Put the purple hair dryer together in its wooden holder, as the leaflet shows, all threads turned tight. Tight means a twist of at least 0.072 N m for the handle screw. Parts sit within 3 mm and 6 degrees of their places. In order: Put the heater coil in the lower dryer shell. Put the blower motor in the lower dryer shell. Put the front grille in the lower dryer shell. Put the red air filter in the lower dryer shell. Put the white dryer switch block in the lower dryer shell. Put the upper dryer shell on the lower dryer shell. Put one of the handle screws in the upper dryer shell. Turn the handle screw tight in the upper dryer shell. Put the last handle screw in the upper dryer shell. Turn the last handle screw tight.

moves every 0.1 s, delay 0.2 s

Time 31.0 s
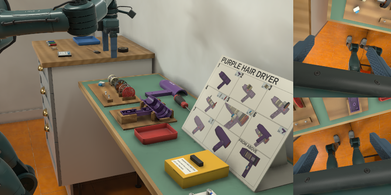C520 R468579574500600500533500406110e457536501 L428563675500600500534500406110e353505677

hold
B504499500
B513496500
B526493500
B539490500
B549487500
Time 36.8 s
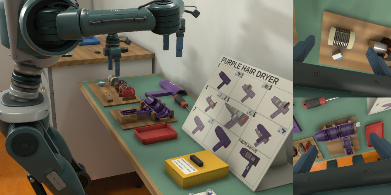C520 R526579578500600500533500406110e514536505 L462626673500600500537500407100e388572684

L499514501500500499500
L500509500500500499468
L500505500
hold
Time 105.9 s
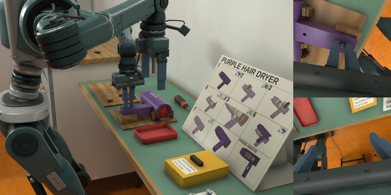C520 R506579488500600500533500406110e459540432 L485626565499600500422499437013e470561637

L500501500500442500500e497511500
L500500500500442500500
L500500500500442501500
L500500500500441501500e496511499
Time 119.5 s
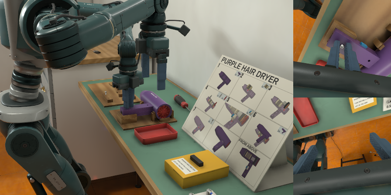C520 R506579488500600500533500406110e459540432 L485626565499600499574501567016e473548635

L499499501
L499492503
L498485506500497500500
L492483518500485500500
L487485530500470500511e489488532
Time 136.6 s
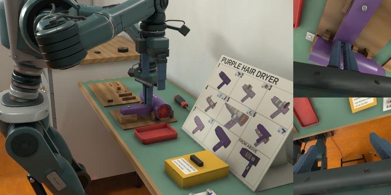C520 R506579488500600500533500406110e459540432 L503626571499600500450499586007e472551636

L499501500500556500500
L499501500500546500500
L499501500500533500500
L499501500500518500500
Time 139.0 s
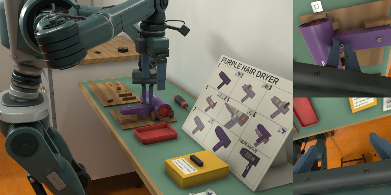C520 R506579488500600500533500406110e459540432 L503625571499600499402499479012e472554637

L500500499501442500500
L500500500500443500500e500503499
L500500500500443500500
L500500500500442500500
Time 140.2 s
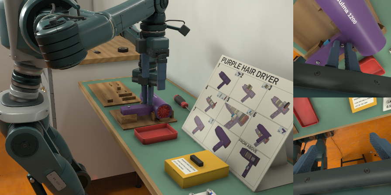C520 R506579488500600500533500406110e459540432 L503626571499600499594501466012e470560637

hold
hold
L500501500500502500500
L500501500500512500500
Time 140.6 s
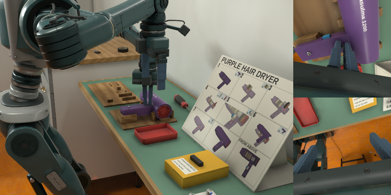C520 R506579488500600500533500406110e459540432 L503626571499600499599501489007e470561637

L500501500500525500500
L500501500500541500500
L500501500500552499500
L500501500500557499500e502492500
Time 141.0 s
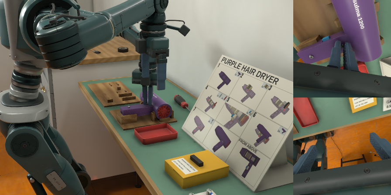C520 R506579488500600500533500406110e459540432 L503626571499600499593501463007e470560637

L500501500500559500500
L500501500500559500500
L500501500500558500500e502494498
L500501500500558500500
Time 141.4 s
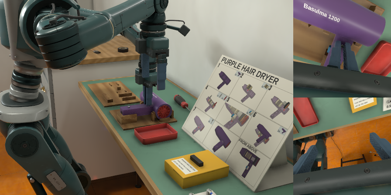C520 R506579488500600500533500406110e459540432 L503626571499600499533500406007e471557637

L500501500500558500500
L500501500500559500500e502493498
L500501500500558499500
L500501500500558499500
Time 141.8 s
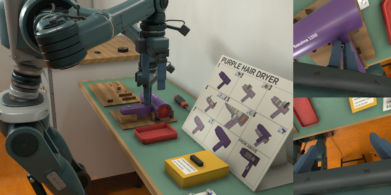C520 R506579488500600500533500406110e459540432 L503626571499600499459499409007e471556637

L500501500500558500500
L500501500500558500500
L500501500500558500500e501494499
L500501500500558499500
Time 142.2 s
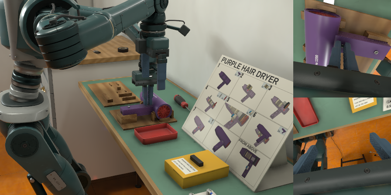C520 R506579488500600500533500406110e459540432 L503626571499600499404499473007e472554637

L500501499500558499500
L500501499500559500500
L500501500500558500500e501495499
L500501500500559500500
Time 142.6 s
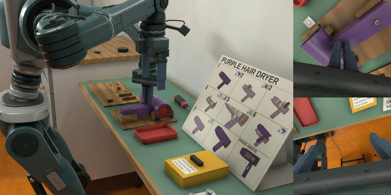C520 R506579488500600500533500406110e459540432 L503626571499600500424500565007e472552636

L500501500500558499500
L500501500500558500500
L500501500500557500500
L500501500500546500500e500497500
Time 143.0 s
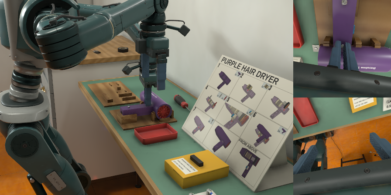C520 R506579488500600500533500406110e459540432 L503626571499600500490500600007e472550636

L500501500500533500500
L500501500500518500500
hold
hold
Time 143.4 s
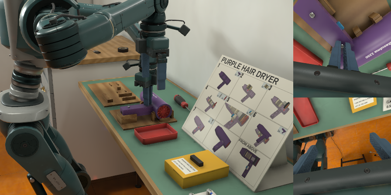C520 R506579488500600500533500406110e459540432 L503626571499600500556501583007e473550636

L500501500500500500510
L500501500500500500505
hold
hold
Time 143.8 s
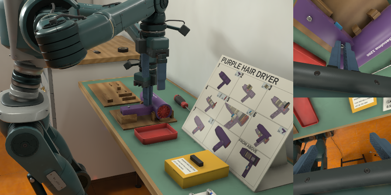C520 R506579488500600500533500406110e459540432 L503626571499600500561501579012e473550636

L500500500500497500500
L500499500500487500500
L500498500500475500500
L499498500500460500500e500499501
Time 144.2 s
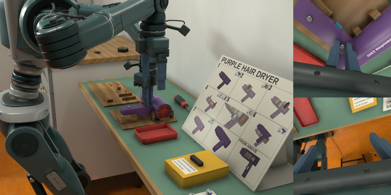C520 R506579488500600500533500406110e459540431 L503626571499600500557501582012e473550636

L499498500500448500500
L500498500500443500500
L500499500500442500500e500501500
L500500500500442500500
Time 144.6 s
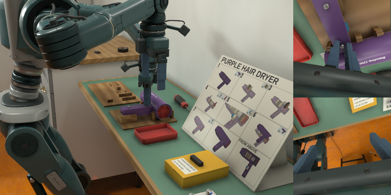C520 R506579488500600500533500406110e459540432 L503625571499600500496500600012e472551636

L500500500500443500500
L500500500500442501500e500502499
L500500500500441501500
L500500500500442500500
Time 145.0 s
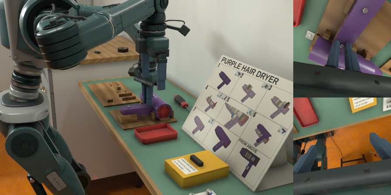C520 R506579488500600500533500406110e459540432 L503625571499600500421500562012e472551637

L500501500500442500500e500502500
L500500500500442500500
L500500500500442500500
L500500500500442501500
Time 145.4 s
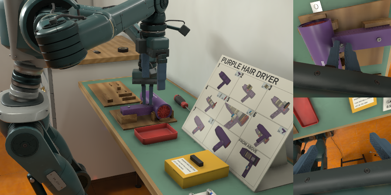C520 R506579488500600500533500406110e459540432 L503625571499600499401499490012e472552637

L500500500500442501500e500502499
L500500500500442500500
L500500500500442500500
L500500500500441500500
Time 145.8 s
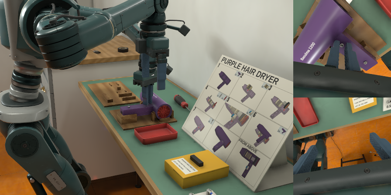C520 R506579488500600500533500406110e459540432 L503625571499600499444499417012e472554637

L500500500500442500500e499503501
L500500500500442500500
L500500500500442501500
L500501500500442501500e499506499
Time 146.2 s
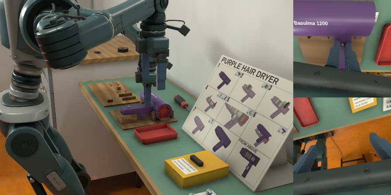C520 R506579488500600500533500406110e459540432 L503625571500600499528500404012e471556637

L501501500500443500500
L500502500500454500500
L500502500500467500488
L501501500500482500500
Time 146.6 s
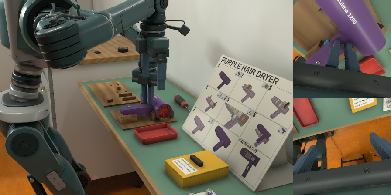C520 R506579488500600500533500406110e459540432 L503625571499600500591501459012e471559637

hold
hold
L500500500500503500500
L500500500500513500500e501495501
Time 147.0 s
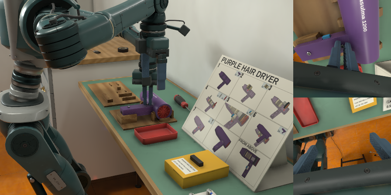C520 R506579488500600500533500406110e459540432 L503626571499600499599501489008e470561637

L500501500500525500500
L500501500500540500500
L500501500500552499500
L500501500500557499500e502493499
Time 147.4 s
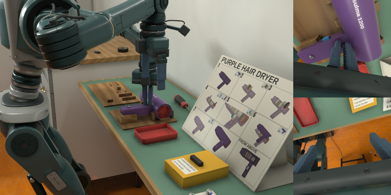C520 R506579488500600500533500406110e459540432 L503626571499600499595501470008e470559637

L500501500500558500500
L500501500500559500500
L500501500500558500500e502494498
L500501500500557500500
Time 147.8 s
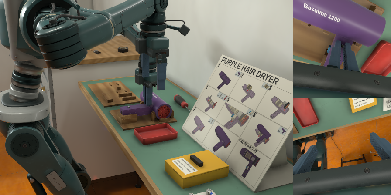C520 R506579488500600500533500406110e459540432 L503626571499600499543500410008e471557637

L500501500500558500500
L500501500500559500500
L500501500500558499500e502493498
L500501500500559499500
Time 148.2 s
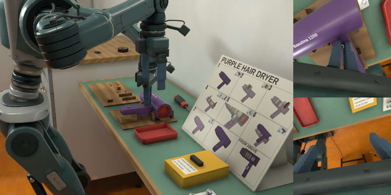C520 R506579488500600500533500406110e459540432 L503626571499600499449499414008e471555637

L500501500500558500500
L500501500500557500500
L500501500500558500500
L500501500500558499500e501496499
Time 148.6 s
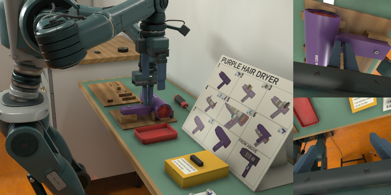C520 R506579488500600500533500406110e459540432 L503626571499600499404499473008e472553637

L500501500500558499500
L500501500500558500500
L500501500500558500500e501495499
L500501500500558500500
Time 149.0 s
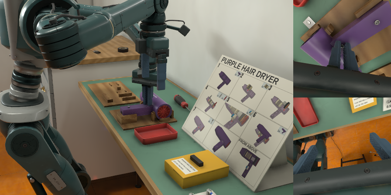C520 R506579488500600500533500406110e459540432 L503626571499600499425500566008e472552636

L500501500500558500500
L500501500500557500500
L500501500500556499500e501497498
L500501500500547499500
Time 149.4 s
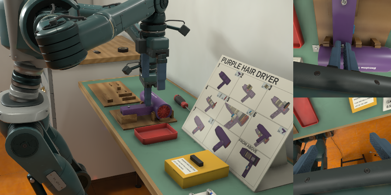C520 R506579488500600500533500406110e459540432 L503626571499600500491500600008e473550636

L500501500500533500500
L500501500500518500500
hold
hold
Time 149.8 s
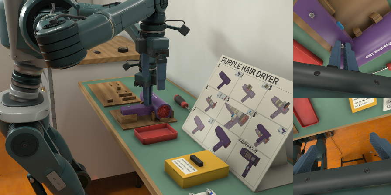C520 R506579488500600500533500406110e459540432 L503626571499600500559501581008e473549636

L500501500500499500510
L500501500500499500505
L500500500500497500500
L500499501500487500500
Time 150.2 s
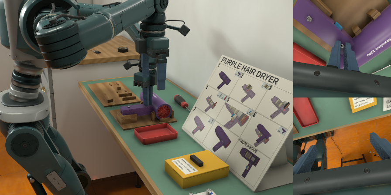C520 R506579488500600500533500406110e459540432 L503626571499600500561501580013e473549636

L500498500500475500500
L500498500500460500500e500500500
L500498500500448501500
L500499500500443501500e500500500
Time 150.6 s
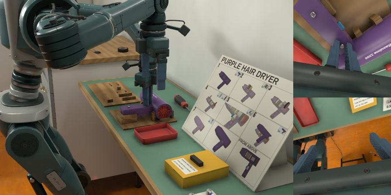C520 R506579488500600500533500406110e459540432 L503626571499600500537501593013e472550636

L500500500500442500500
L500499500500442500500
L500500500500442500500e500501500
L500500500501442500500
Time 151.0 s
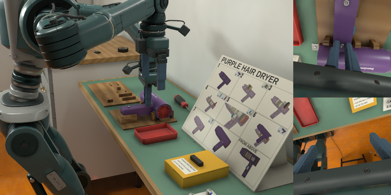C520 R506579488500600500533500406110e459540432 L503625571499600499465500594013e472550636

L500500500500442500500
L500500500500442500500e499504501
L500500500500441501500
L500500499500441501500e500503499
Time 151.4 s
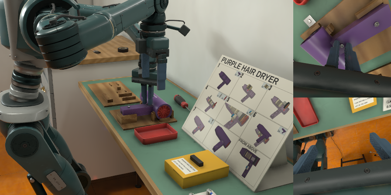C520 R506579488500600500533500406110e459540432 L503625571499600500406500533013e472551637

L500500500500441500500
L500500500500443500500e500501500
L500500500500442500500
L500500500500442500500
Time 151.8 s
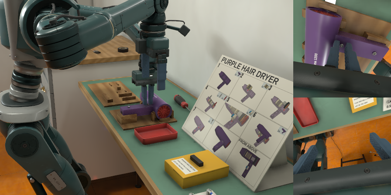C520 R506579488500600500533500406110e459540432 L503625571499600500421499439013e472553637

L500500500500442500500e499504501
L500500500500442500500
L500500500500442501500
L500500500500442501500e499505500
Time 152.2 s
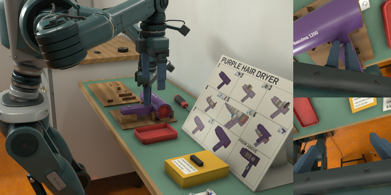C520 R506579488500600500533500406110e459540432 L503625571500600500496500400013e471555637

L500500500500442500500
L500501500500442500500e499504501
L500502501500444500500
L500502500500454500500
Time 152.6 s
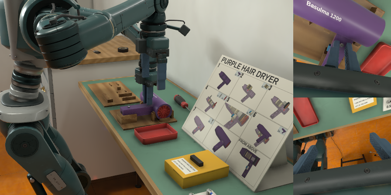C520 R506579488500600500533500406110e459540432 L503625571499600500573501432013e471557637

L500502500500467500487
L500501500500482500500
hold
L500500500500499500500
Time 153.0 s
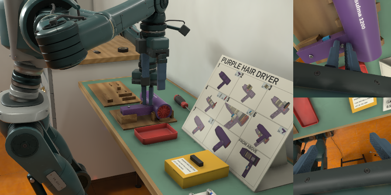C520 R506579488500600500533500406110e459540432 L503626571499600499599501486008e470560637

L500500500500502500500
L500500500500512500500
L500500500500525500500e502493499
L500500500500540500500
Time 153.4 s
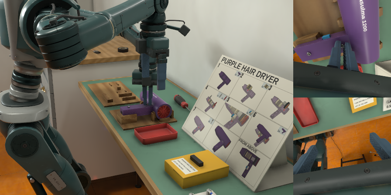C520 R506579488500600500533500406110e459540432 L503626571499600499599501488007e470560637

L500500500500552500500
L500500500500557500500
L500500500500558499500e502493499
L500500500500558499500
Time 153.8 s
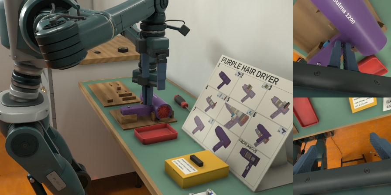C520 R506579488500600500533500406110e459540432 L503626571499600499570500429007e471557637

L500500500500558500500
L500500500500558500500
L500500500500558500500e502492498
L500500500500558500500
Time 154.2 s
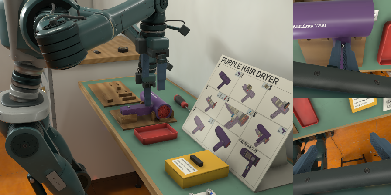C520 R506579488500600500533500406110e459540432 L503626571499600499490499400007e471555637

L500500500500558500500
L500500500500559499500
L500500500500558499500
L500500500500557500500e501494499
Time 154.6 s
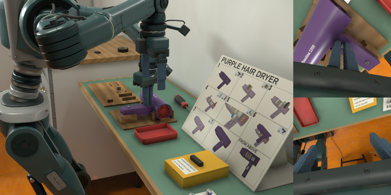C520 R506579488500600500533500406110e459540432 L503626571499600499424499435007e472553637

L500500500500558500500
L500500500500558500500
L500500500500558499500
L500500500500558499500e501495499
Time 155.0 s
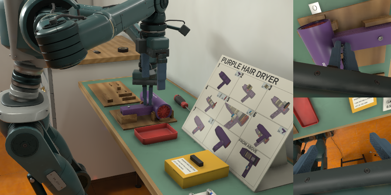C520 R506579488500600500533500406110e459540432 L503626571499600499401499517007e472552636

L500500500500558500500
L500500500500558500500
L499500500500558500500
L500500500500558500500e501497498
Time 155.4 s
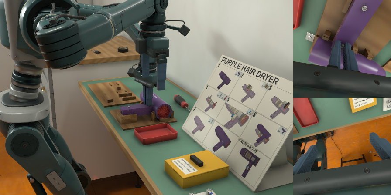C520 R506579488500600500533500406110e459540432 L503626571499600500459500591007e472550636

L500500500500556500500
L500500500500546500500
L500500500500534500500
L500500500500519500500
